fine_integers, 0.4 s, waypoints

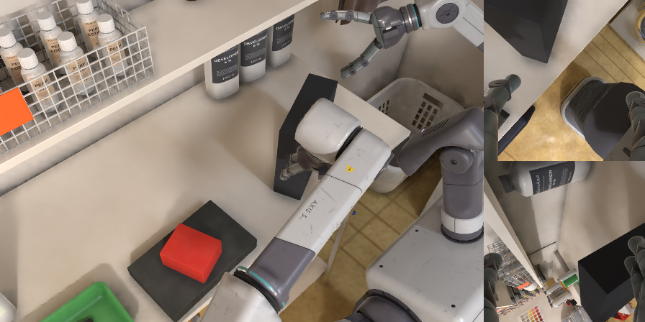R 615 -192 260, 60 67 -44, -48 -14 -87, 126, tips 0 -75 145, 12 74 147, -12 73 147. L 412 77 205, 18 -35 -92, -77 -64 9, 122, tips 0 75 146, 12 -54 152, -12 -74 147. Camera 117 557 912, 46 -42 -78, -67 -74 0
61500,-19161,26006,-17917,9708,-2914,12610,0,-7522,14542,1151,7367,14672,-1152,7311,14710,41229,7748,20507,25937,-11892,4594,12239,0,7525,14561,1152,-5444,15218,-1152,-7404,14689

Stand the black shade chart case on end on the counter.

59880,-24181,27822,-17913,9726,-2886,12604,0,-7487,14560,1152,7360,14675,-1152,7281,14721,36760,10714,22409,25996,-11893,4465,12610,0,7472,14503,1151,-7349,14702,-1152,-7402,14706
